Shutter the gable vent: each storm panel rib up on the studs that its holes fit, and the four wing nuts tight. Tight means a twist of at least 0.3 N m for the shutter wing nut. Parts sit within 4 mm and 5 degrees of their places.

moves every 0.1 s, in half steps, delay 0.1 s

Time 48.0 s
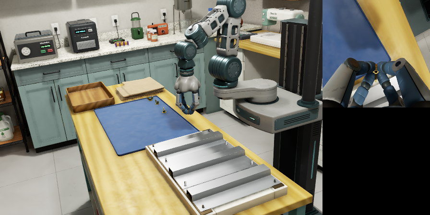C522 R520635568500600500559500420008t500487657i513500657m500513658r485500657e573534602

R536500442500460500500e483500502
R534500441498462499500e472498503
R535500443498462499500e471496498
R536500442500462500500e473496489
R536500439500462500500e478498480
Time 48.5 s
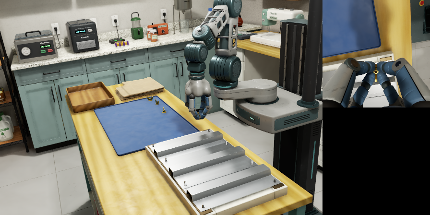C522 R529635553500600500584500445008t500487657i513500657m500513658r485500657e568533601

R534500441498462499500
R536500442498462499500
R537500440498462499500
R536498442500462500500
R533500442500462500500
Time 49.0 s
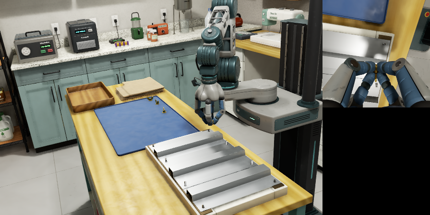C522 R539635537500600500597500478008t500487657i513500657m500513658r485500657e564533594

R534500441498460499500
R535502443498460499500
R533504449500462500500
R523508462500468500500
R513510477498476499500
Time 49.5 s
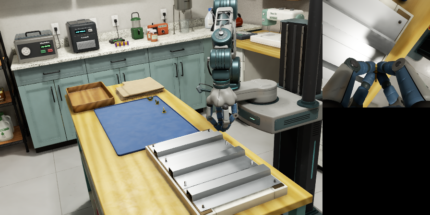C522 R548635522500600501599500513008t500487657i513500657m500513658r485500657e563533582

R505508491497486500500
hold
hold
hold
R499508502
